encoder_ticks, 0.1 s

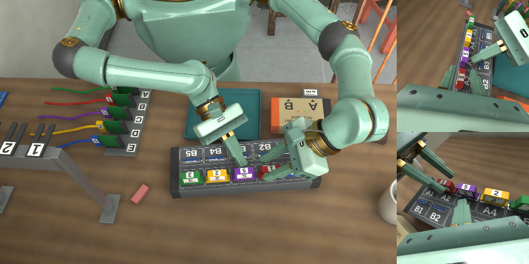R joints 128 9 -101 92 -145 63 56, 691 91 63, 71 40 -58, 49 -87 0, 0. L joints 114 26 -65 47 -104 112 -101, 726 146 91, -1 -68 -74, -100 0 1, 34. Torso joints 79. Camera 1034 50 724, -55 -7 -83, 4 99 -11
3502,2150,901,3092,394,2762,2680,0,3343,2344,1308,2584,869,3318,899,34,79

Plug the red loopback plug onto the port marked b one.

3487,2149,895,3094,373,2759,2693,0,3318,2349,1312,2596,873,3295,901,34,79
